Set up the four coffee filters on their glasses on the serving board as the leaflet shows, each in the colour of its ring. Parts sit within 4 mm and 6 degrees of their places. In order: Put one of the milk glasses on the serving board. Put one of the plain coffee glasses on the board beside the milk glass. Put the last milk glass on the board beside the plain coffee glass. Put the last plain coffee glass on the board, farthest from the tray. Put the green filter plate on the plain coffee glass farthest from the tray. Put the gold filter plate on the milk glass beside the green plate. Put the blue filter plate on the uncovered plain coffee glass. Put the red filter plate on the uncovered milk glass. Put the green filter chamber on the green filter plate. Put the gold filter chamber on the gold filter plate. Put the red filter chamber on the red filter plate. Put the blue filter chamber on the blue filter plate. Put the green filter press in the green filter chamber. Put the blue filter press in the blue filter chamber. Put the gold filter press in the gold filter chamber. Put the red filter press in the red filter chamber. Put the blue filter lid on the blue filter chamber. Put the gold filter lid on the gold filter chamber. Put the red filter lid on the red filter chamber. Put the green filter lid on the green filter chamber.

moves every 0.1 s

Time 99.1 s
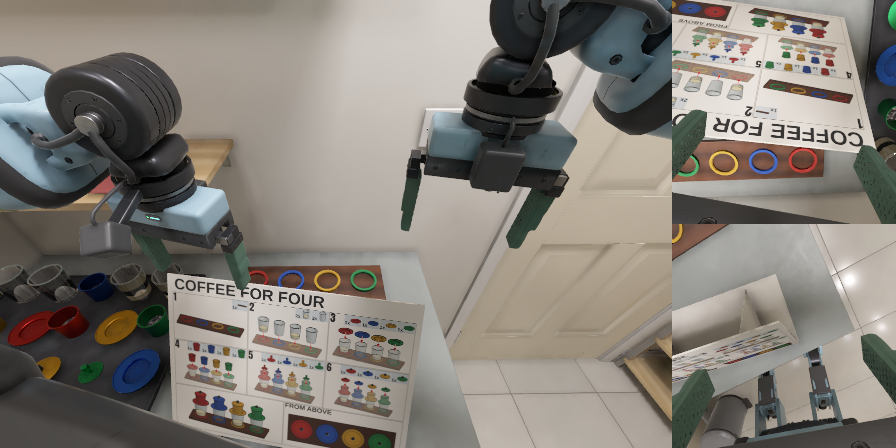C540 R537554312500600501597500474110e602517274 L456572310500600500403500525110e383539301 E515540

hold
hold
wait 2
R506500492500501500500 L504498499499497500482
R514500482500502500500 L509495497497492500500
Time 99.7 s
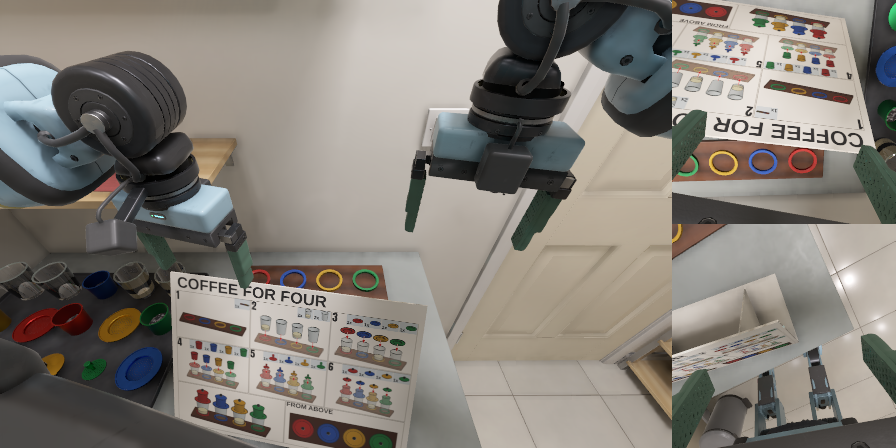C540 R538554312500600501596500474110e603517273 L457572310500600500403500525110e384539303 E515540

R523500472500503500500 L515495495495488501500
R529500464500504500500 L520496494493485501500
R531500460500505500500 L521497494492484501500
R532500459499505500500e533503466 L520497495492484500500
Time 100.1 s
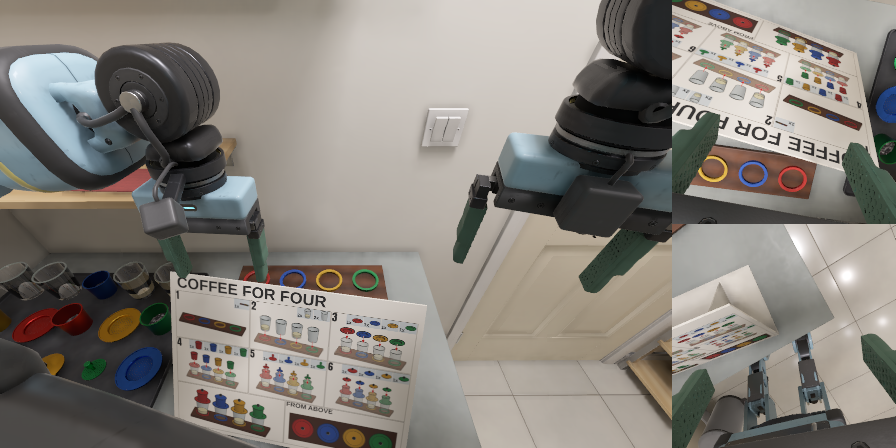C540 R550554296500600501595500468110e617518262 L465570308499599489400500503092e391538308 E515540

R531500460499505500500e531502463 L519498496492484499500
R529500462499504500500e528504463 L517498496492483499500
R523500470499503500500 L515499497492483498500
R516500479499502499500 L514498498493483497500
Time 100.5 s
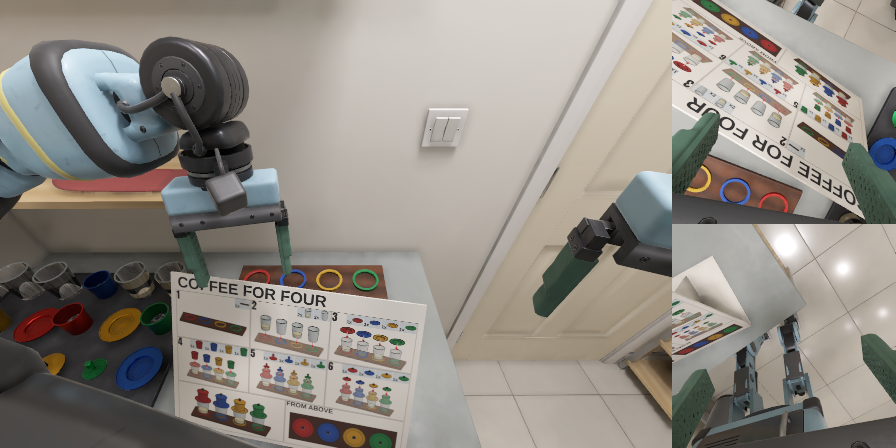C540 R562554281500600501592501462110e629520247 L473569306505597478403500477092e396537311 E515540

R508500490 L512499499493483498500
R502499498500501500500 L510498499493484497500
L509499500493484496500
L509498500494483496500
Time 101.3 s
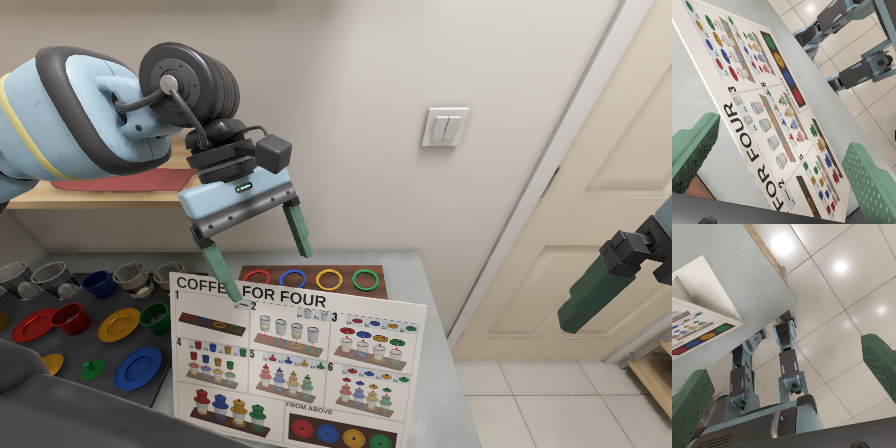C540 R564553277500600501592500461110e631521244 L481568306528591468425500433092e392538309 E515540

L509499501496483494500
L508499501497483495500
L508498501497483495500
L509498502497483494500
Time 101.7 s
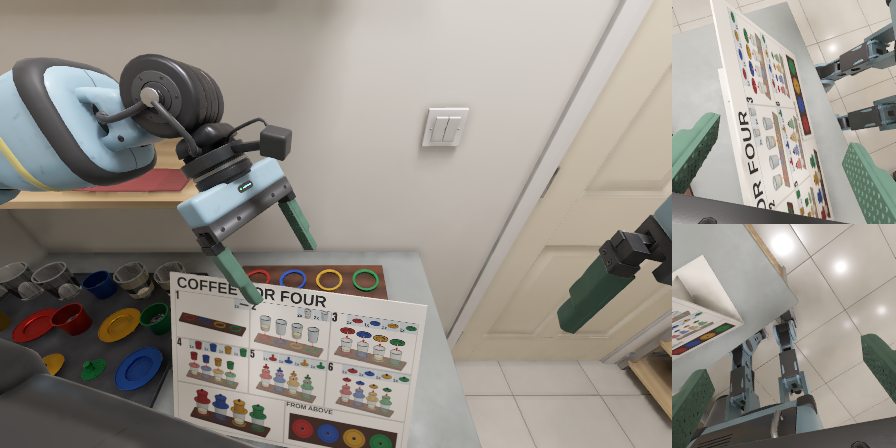C540 R564553277500600501592500461110e631521244 L486567306544586473448500414092e388540306 E515540

L508499503497482494500
L507499503498482494500
L507499503498483494500
L507500503498483495500
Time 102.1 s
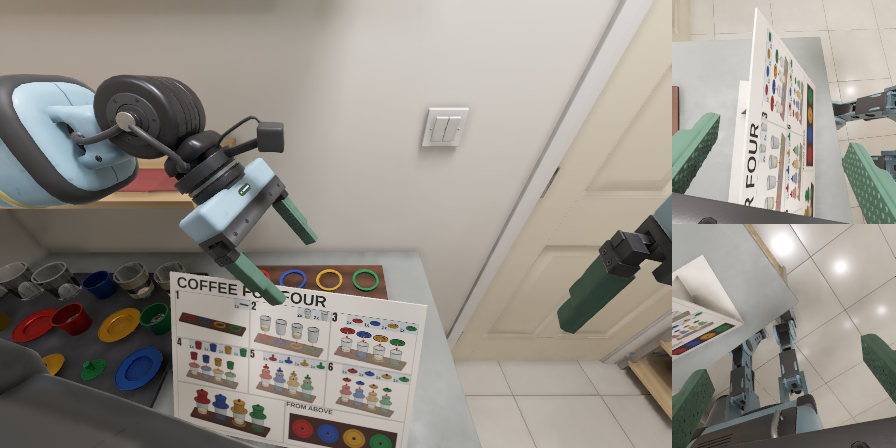C540 R564553277500600501592500461110e631521245 L489566308558580484473500404092e383541302 E515540

L506500503499483495500e490496491
L506499503500484494500e491497491
L504499503500487495500
L502500502500491497500
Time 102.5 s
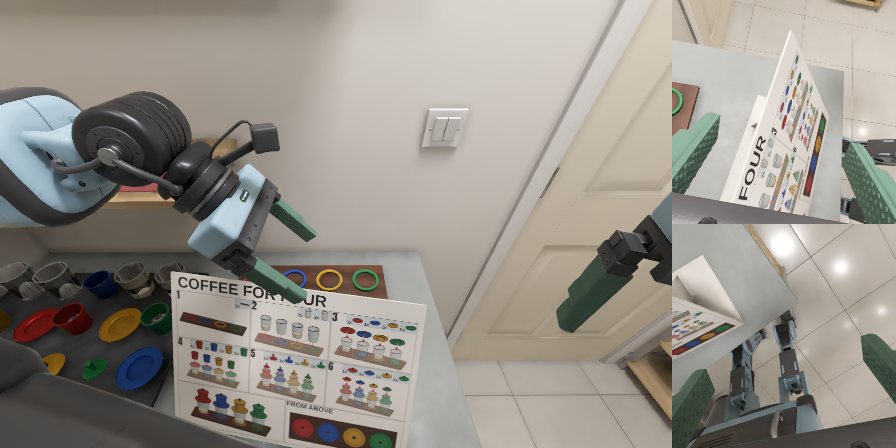C540 R564554278500600501592500461110e631521245 L492567309566575498497500400092e380541300 E515540

L501500501500495498500
hold
hold
hold
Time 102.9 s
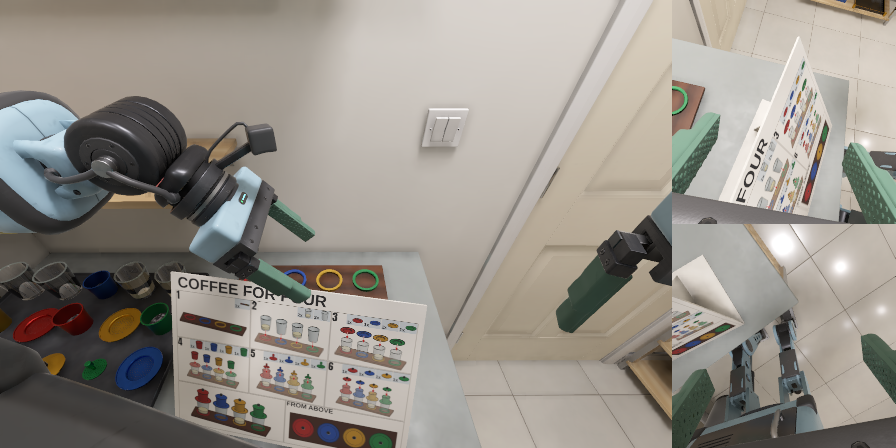C540 R564554278500600501592500461110e631521245 L492566309567574501501500400092e380541299 E515540

Le501507502
L500501500500500501500e503515505
Le506520507
R500500500 Le506522506
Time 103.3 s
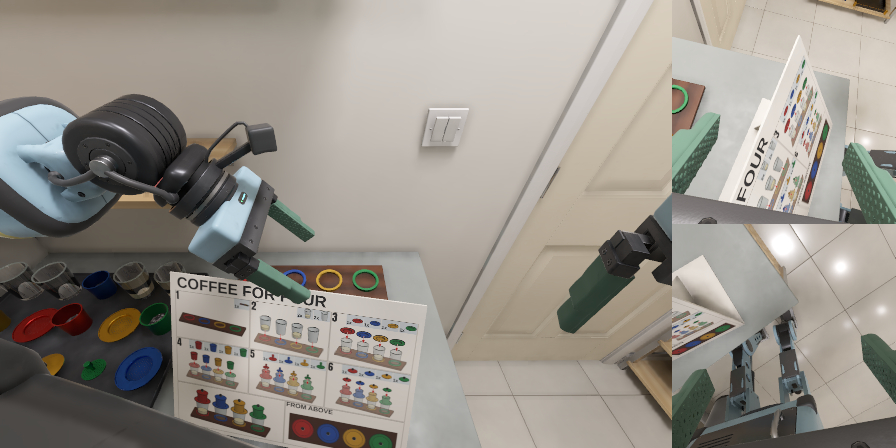C540 R564553277500600501592500461110e631521244 L492566309567574501501500400092e381546300 E515540

Le507523505
Le508522505
Le509524506
Le511525506
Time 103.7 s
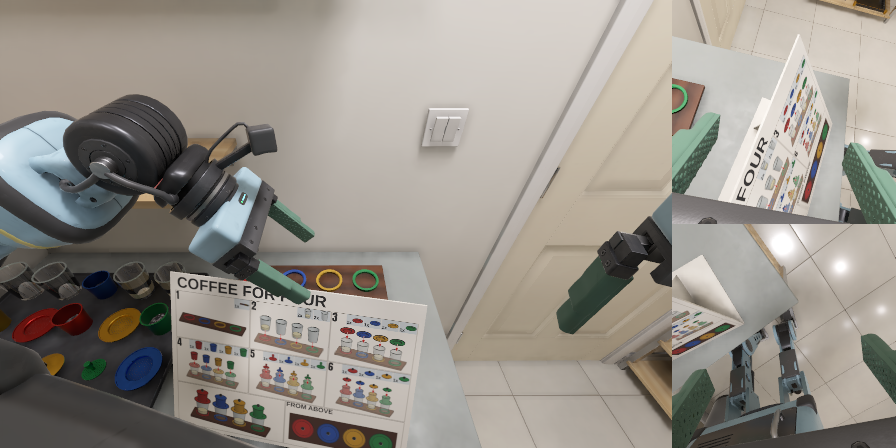C540 R564554278500600501592500461110e631521245 L492566309567574501501500400092e384557303 E515540

Le513526505
L500500500e515527505
Le517528505
Le520528505
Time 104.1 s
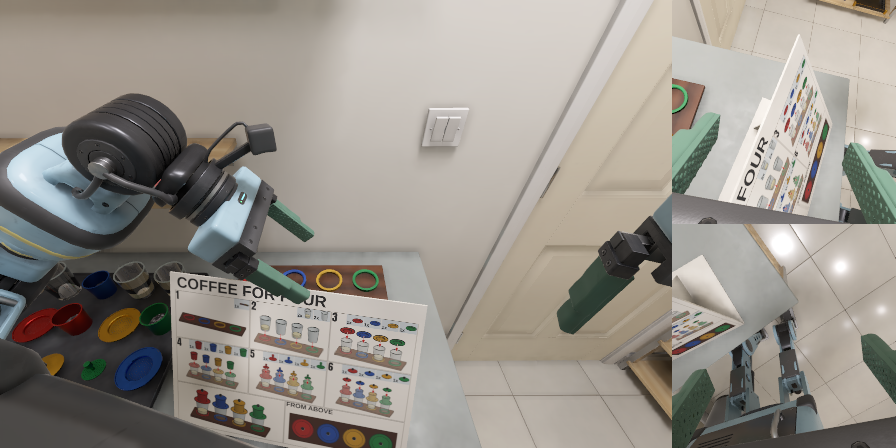C540 R564553277500600501592500461110e631521244 L492566309567574501501500400092e391568305 E515540

Le523529504
Le526529503
Le528529502
L501501500e531528502
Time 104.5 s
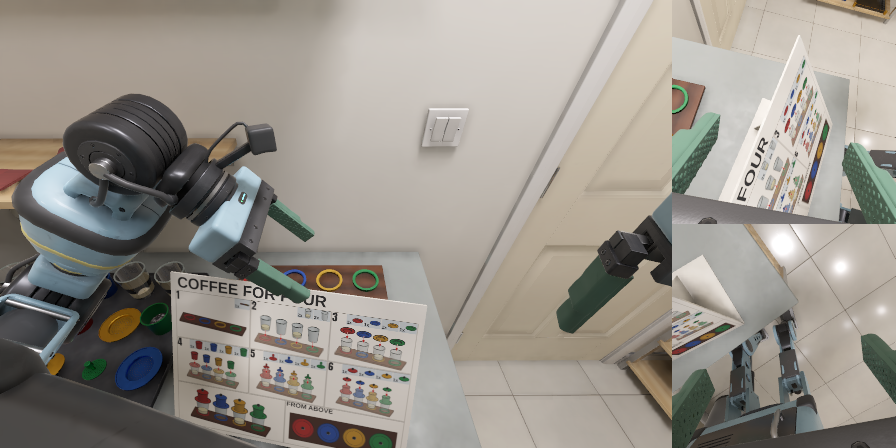C540 R564554278500600501592500461110e631521245 L492566309567574501501500400092e402581306 E515540

Le529523501
L500501500
hold
hold
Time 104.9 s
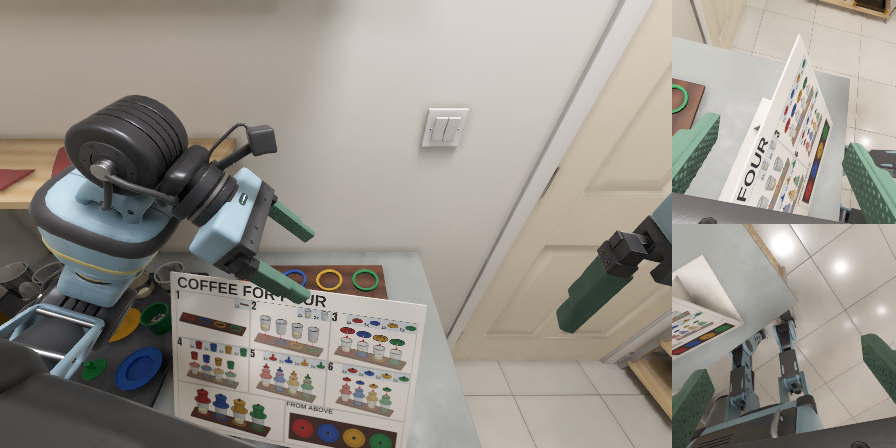C540 R564554278500600501592500461110e631521245 L492567309567574501501500400092e409588306 E515540

hold
hold
L490503503500503499500e485500494
L478506505500505498500e468500484
L465509504500506494500e458508469
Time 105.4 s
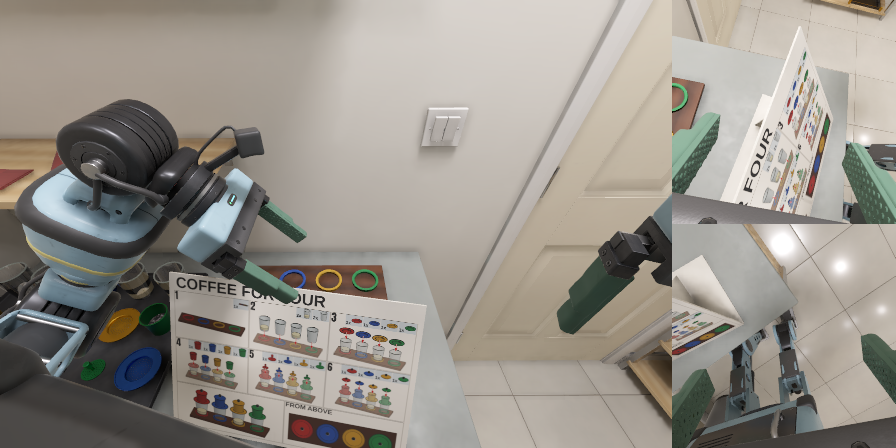C540 R564554277500600501592500461110e630521244 L488567310568574499498500400092e401587303 E515540

L456510503500506491500e456516456
L453512500499502490500e460520448
L454510498499498490500e469520446
L453511500499495491500e479523446
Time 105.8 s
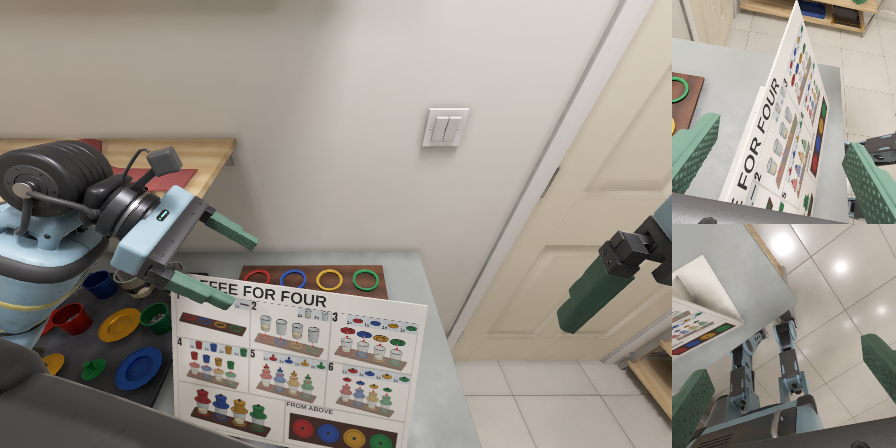C540 R564554278500600501592500461110e631521244 L467572311578562496494500400092e385596281 E515540

L452511505500492491500e490524449
L450512508500490492500
L449513509500488493500e494514454
L450517510500487495500e495510456
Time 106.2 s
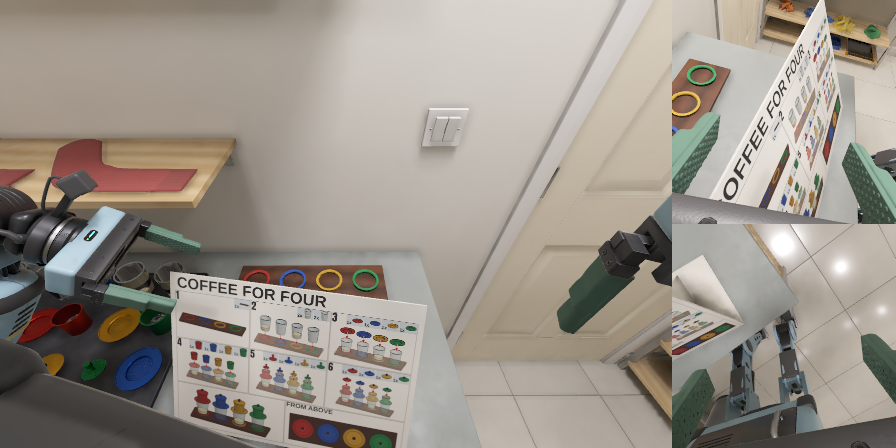C540 R564554277500600501592500461110e631521244 L445577314585552509510500400092e381605259 E515540

L453522512500487496500
L459530514500490498500e505510470
L466539515499493499500e498502473
L472545516499496501500e498501482
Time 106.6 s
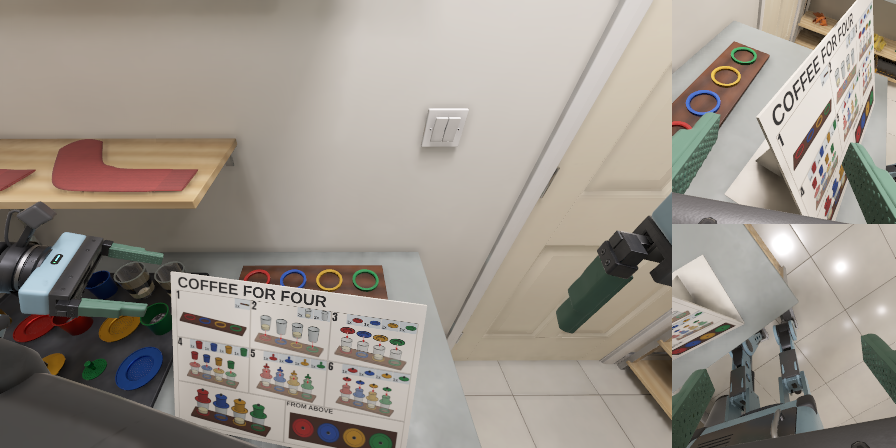C540 R564554278500600501592500461110e631521245 L428588319585548521524500403092e382608245 E515540

L476548517499499503500
L480547520499501504500
L482546523499503505500
L482542529499504507500
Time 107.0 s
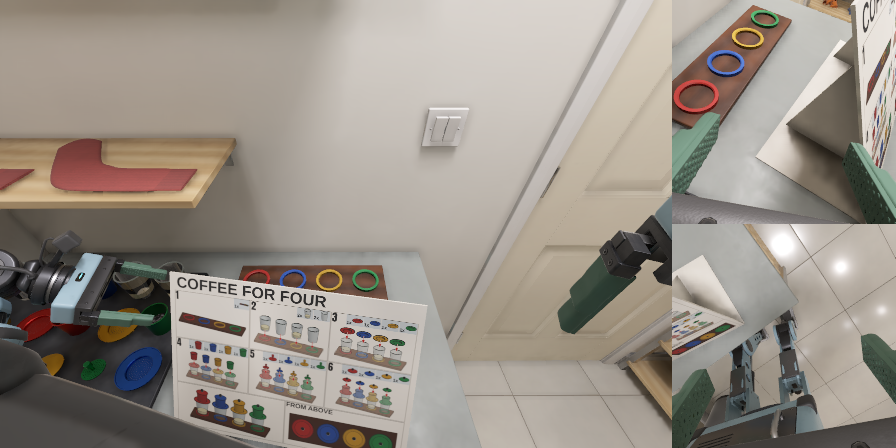C540 R564553277500600501592500461110e631521244 L417611328583552520523500403092e381608246 E515540

L482536535498505507500
L482529540498506508500e497484545
L481523543499507509500e500481552
L479514543499508510500e501475553
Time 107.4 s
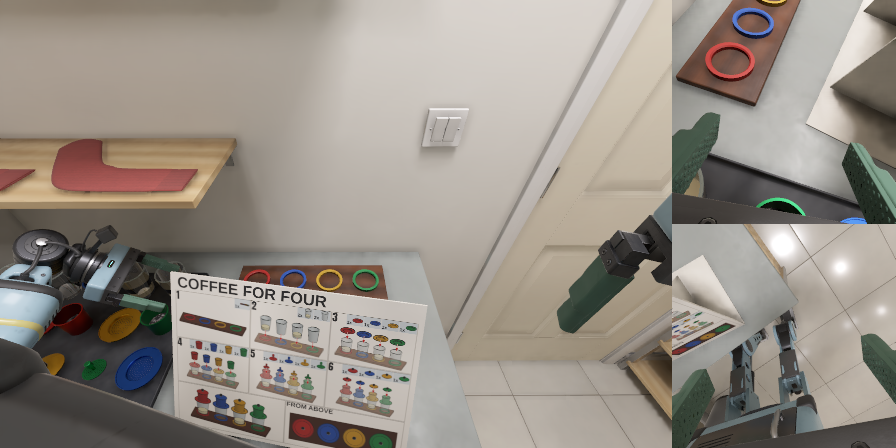C540 R564553278500600501592500461110e631521245 L410624343579561512515500401092e380601265 E515540

L477507540499508511500e501468551
L477500533500506511500e501466543
L480496524500504509500e503473532
L487496515500503506500
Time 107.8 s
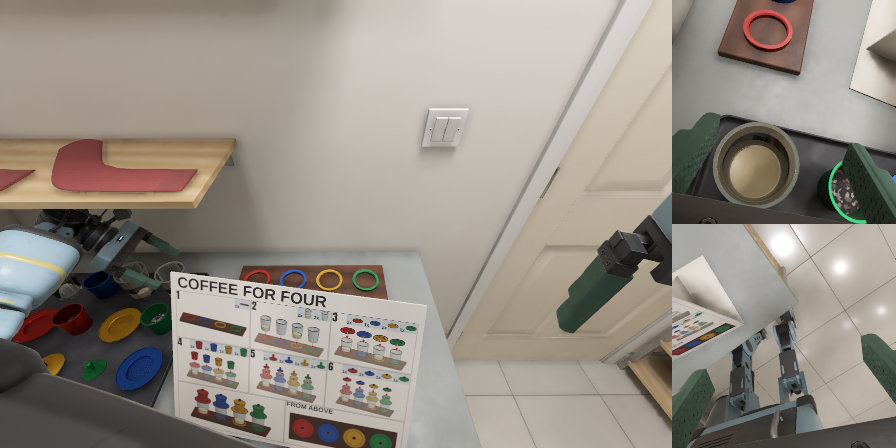C540 R564554278500600501592500461110e631521245 L399627360569573501502500400092e381588284 E515540

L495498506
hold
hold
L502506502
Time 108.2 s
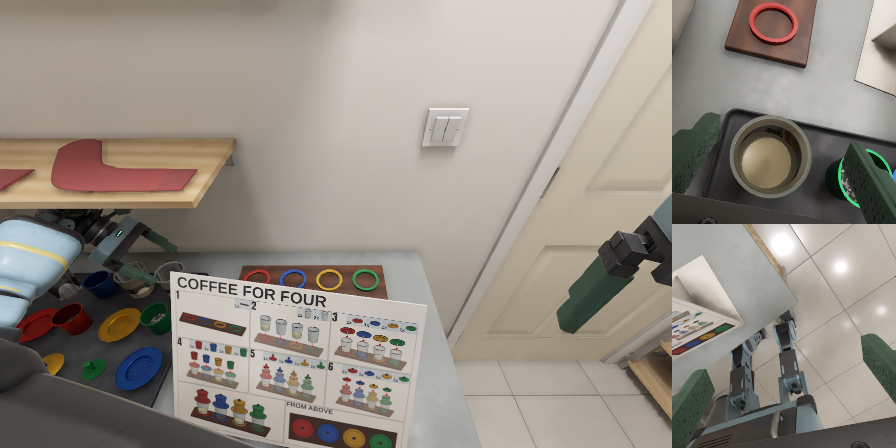C540 R564554278500600501592500461110e631521245 L398626361567574501501500400092e382586287 E515540

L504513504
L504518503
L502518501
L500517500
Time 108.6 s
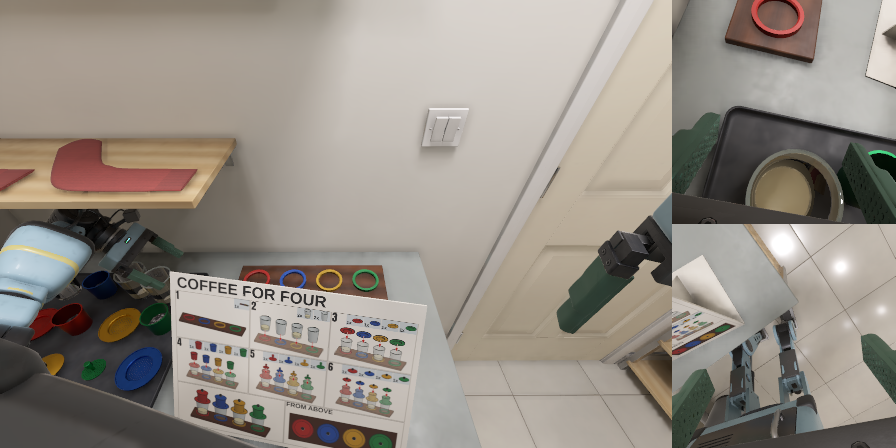C540 R564554278500600501592500461110e631521244 L399633362567574501501500400092e384588288 E515540

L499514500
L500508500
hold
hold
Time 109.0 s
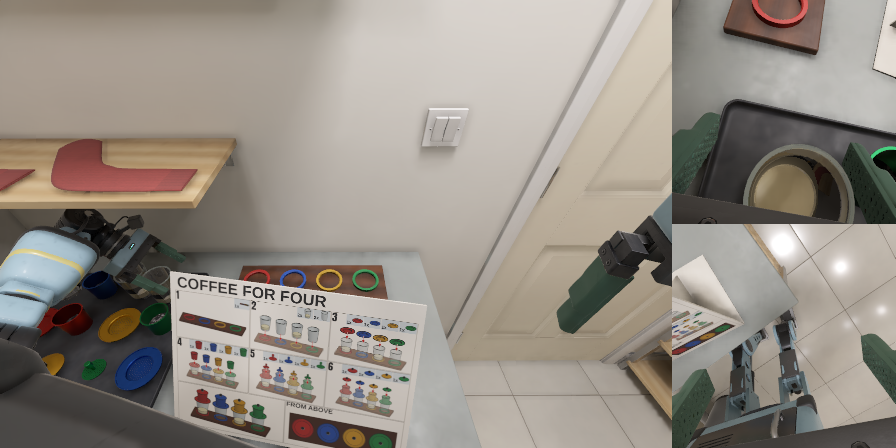C540 R564554278500600501592500461110e631521245 L399637362567574501501500400092e385588289 E515540

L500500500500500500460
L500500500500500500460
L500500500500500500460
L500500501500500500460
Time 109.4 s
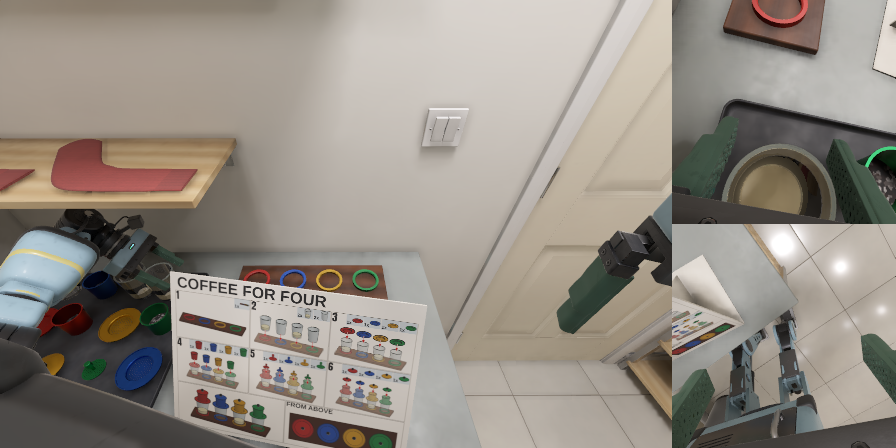C540 R564554278500600501592500461110e631521245 L399637362567574501501500400067e385589288 E515540

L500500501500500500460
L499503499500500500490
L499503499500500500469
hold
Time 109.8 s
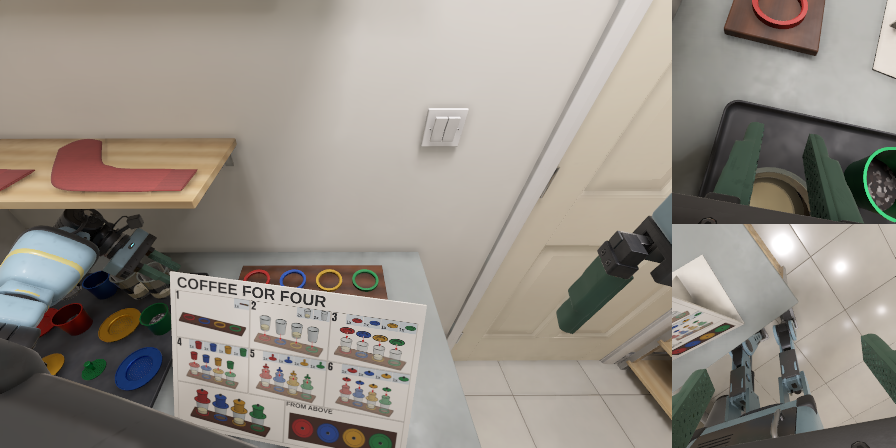C540 R564554278500600501592500461110e631521245 L399637362567574501501500400034e385588288 E515540

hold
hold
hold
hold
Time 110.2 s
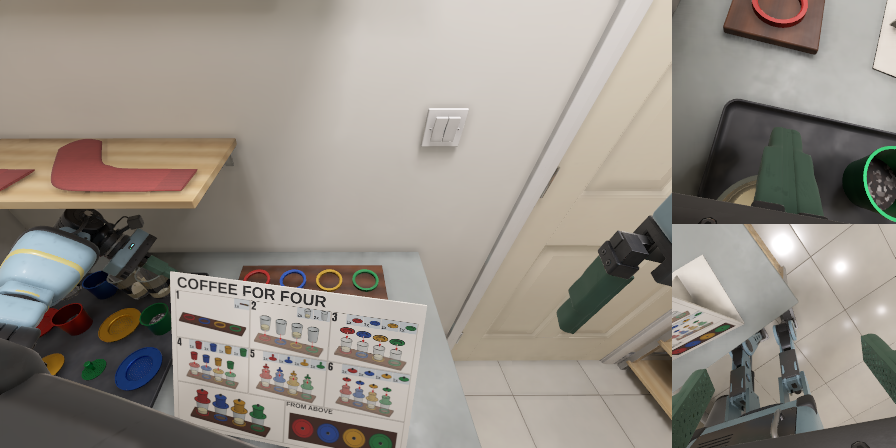C540 R564554278500600501592500461110e631521245 L399637362567574501501500400000e385588288 E515540

hold
hold
L500494501500500500540
L500487501500500500540
L498481500501498499540
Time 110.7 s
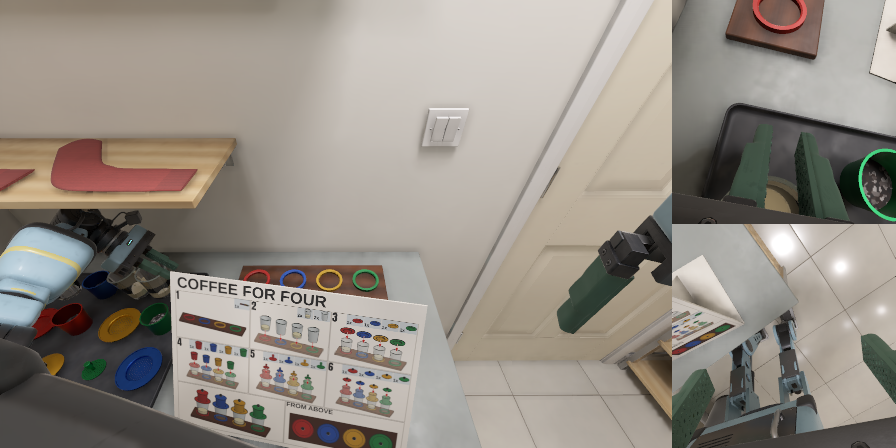C540 R564554277500600501592500461110e631521244 L399633362567574501502500400026e384588288 E515540

L496481499500496498540
L491484499500492497540
L485489500500489496540
L479493502500488498530
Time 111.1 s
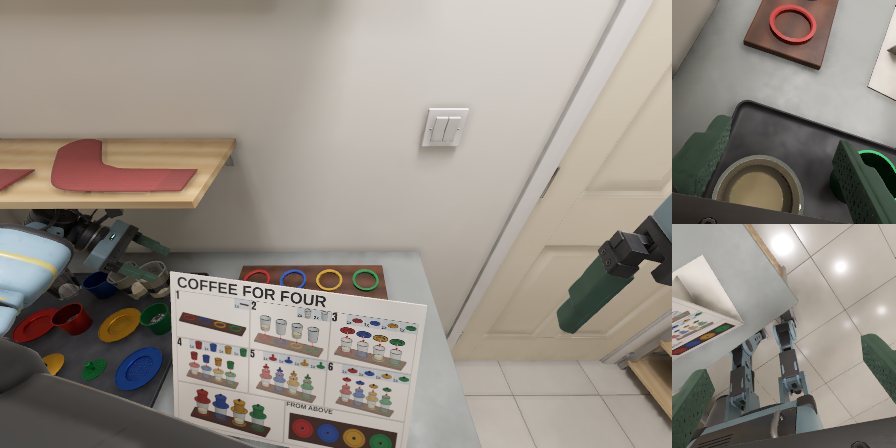C540 R564554278500600501592500461110e631521245 L393627362569571511515500401084e380587284 E515540

L478497503500488501500
L483499503500491503500e495500493
L489500502500494503500e498501497
L495500502500497502500
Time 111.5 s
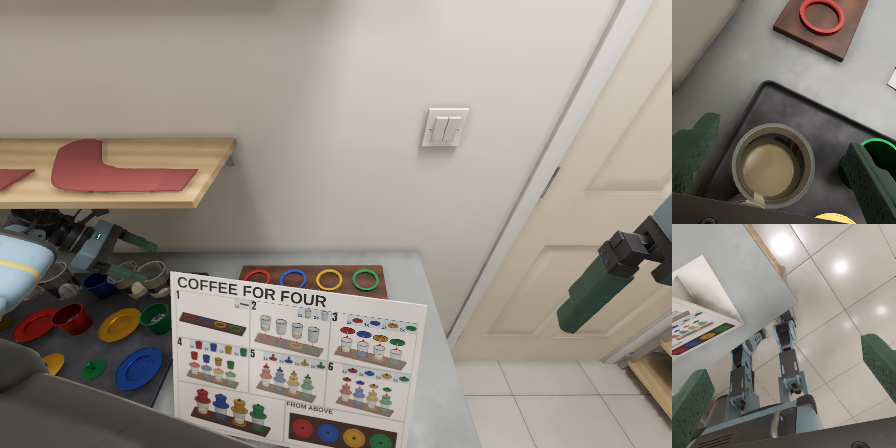C540 R564554278500600501592500461110e631521245 L387626363565574519527500404092e377587281 E515540

hold
hold
hold
L500512500499500500500
L500523500
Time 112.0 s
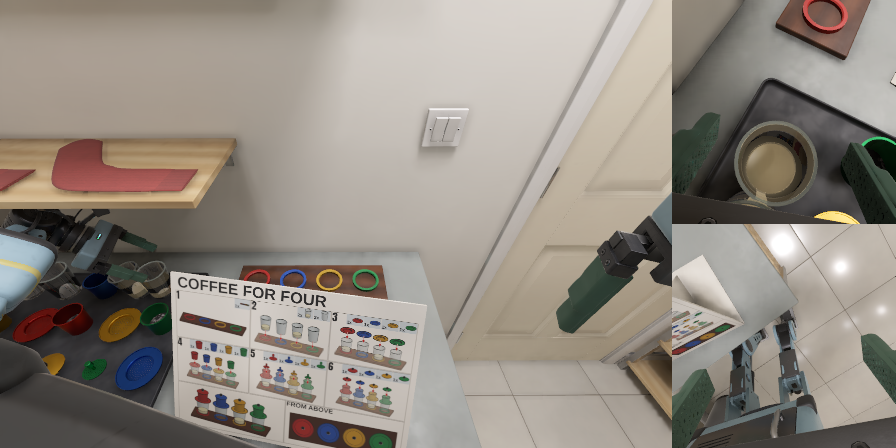C540 R564554278500600501592500461110e631521245 L387627364564574519527501404092e378587281 E515540

L500525500
L499520500
L500513500
hold
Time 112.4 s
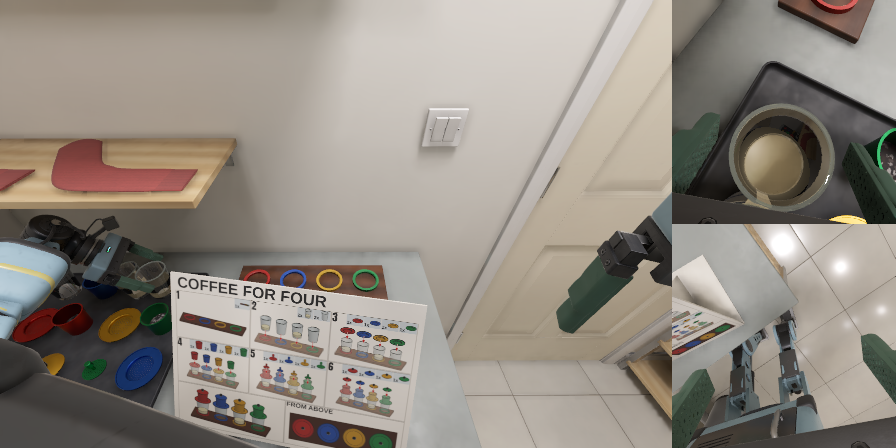C540 R564554278500600501592500461110e631521245 L387637363565574518527500404092e380589283 E515540

hold
hold
L499500500500500500460
L500500500500500500460
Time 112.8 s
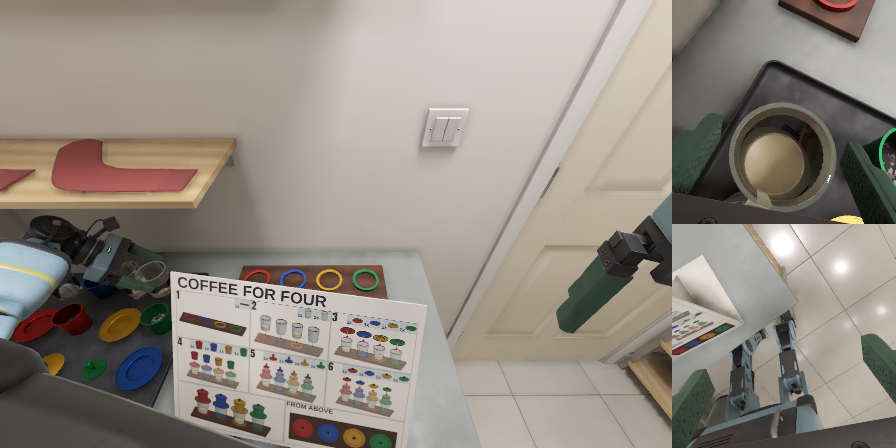C540 R564554278500600501592500461110e631521245 L387637364564574518527500404088e380589283 E515540

L500500500500500500460
L500500500500500500460
L500500500500500500490
L500500500500500500490
L500500500500500500490
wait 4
L501493500
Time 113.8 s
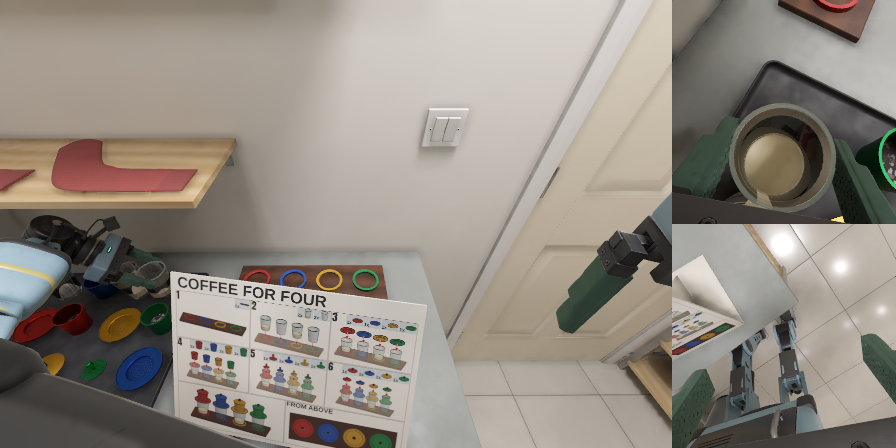C540 R564554278500600501592500461110e631521245 L387637364564574518527500404066e380589283 E515540

L505487500500501500500
L518487502500504500500
L533490504500506500500
L540492505500506500500
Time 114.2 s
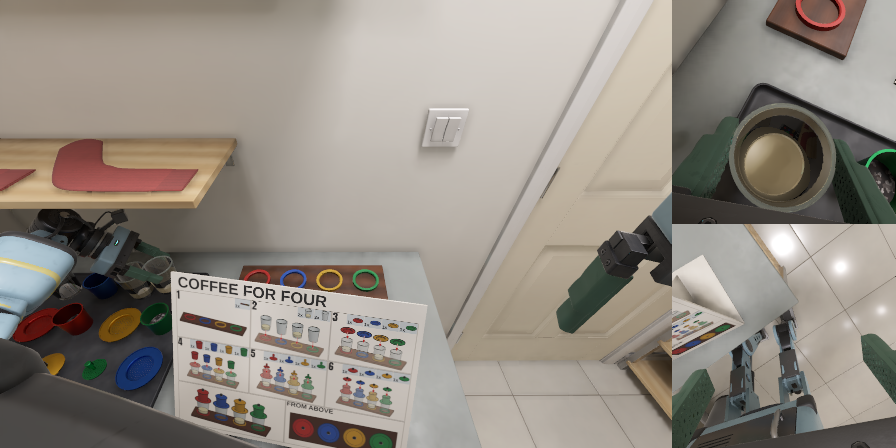C540 R564554278500600501592500461110e631521245 L393633364565575515523500403066e381589283 E515540

L538494505500506500500e511509506
L528496503500505499500
L518497502501503499500
L521496503501504500500
